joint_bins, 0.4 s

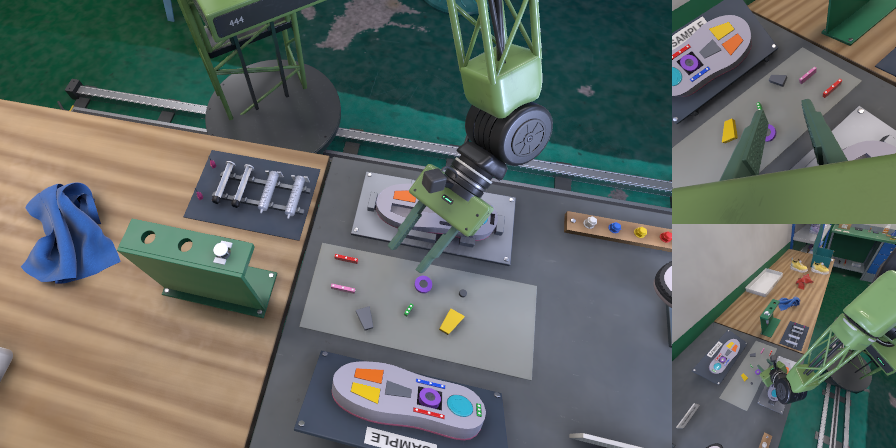R joints -11 46 105 101 -57 145, 904 -40 60, 27 -78 -56, -95 -33 0, 45. Torso joints 570. Base. Camera 1100 -223 723, -41 15 -90, 45 89 -5

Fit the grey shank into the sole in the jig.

147 147 78 185 88 109 110 128 128 128 128
